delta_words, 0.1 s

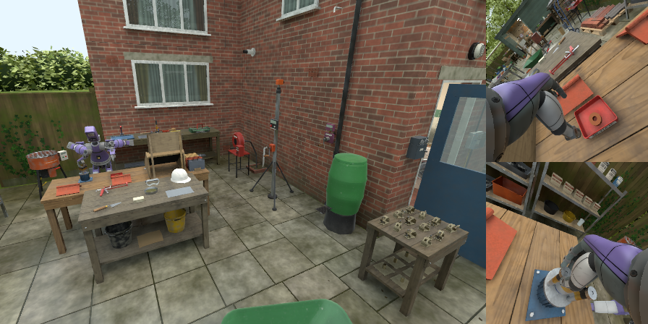R -2088 1124 2878, -1 100 -1, -100 -1 -8, 18, tips 12 29 124, 24 61 125, 6 63 125, -10 43 56. L -1779 1094 3089, 9 100 1, -43 3 90, 49, tips 15 -3 124, 15 -90 125, 6 -44 74, -10 -40 66. Base. Camera 2097, 0 34 94, 100 -1 0

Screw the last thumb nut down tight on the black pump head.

R left 1 up 1 near 1 tipaway 0 open 1t500499500i499501500m500501500r500500500 L right 0t500500500i500500500m500500500r500500500 B500500500
